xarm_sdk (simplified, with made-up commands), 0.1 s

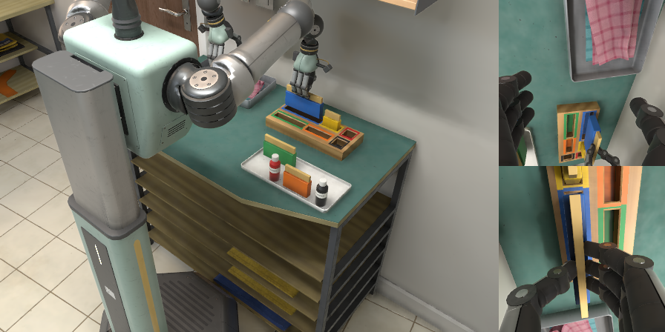R 661 -100 127, -8 -1 -100, -100 -1 8, 3, tips 0 -12 144, 23 9 146, 0 8 146, -23 8 146. L 575 168 197, 24 -14 -96, 97 2 24, 110, tips 0 65 145, 23 -62 147, 0 -63 146, -23 -63 147. Base. Camera -571 -910 1016, 58 50 -64, 65 -76 -1
right.set_servo_cartesian([660.6, -99.8, 127.3, 175.3, -0.5, -89.5])
right.set_gripper_position(18)
right.move_thumb(0.0, -12.2, 144.2)
right.move_index(23.0, 8.5, 145.9)
right.move_middle(0.0, 8.2, 146.3)
right.move_ring(-23.0, 8.0, 146.3)
left.set_servo_cartesian([575.2, 167.8, 196.6, 165.9, 8.1, 89.2])
left.set_gripper_position(740)
left.move_thumb(0.0, 64.8, 144.9)
left.move_index(23.0, -62.4, 146.8)
left.move_middle(0.0, -62.6, 146.3)
left.move_ring(-23.0, -63.2, 146.6)
base.move(0.0, 0.0, 0.0)

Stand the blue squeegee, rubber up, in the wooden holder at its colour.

right.set_servo_cartesian([659.7, -101.9, 127.5, 175.4, -0.5, -89.5])
right.set_gripper_position(0)
right.move_thumb(0.0, 14.3, 128.8)
right.move_index(23.0, -6.3, 138.1)
right.move_middle(0.0, -7.7, 138.4)
right.move_ring(-23.0, -8.0, 138.4)
left.set_servo_cartesian([574.9, 167.8, 196.7, 165.9, 8.1, 89.2])
left.set_gripper_position(743)
left.move_thumb(0.0, 64.7, 144.9)
left.move_index(23.0, -62.8, 146.7)
left.move_middle(0.0, -62.7, 146.3)
left.move_ring(-23.0, -62.3, 146.2)
base.move(0.0, 0.1, 0.0)
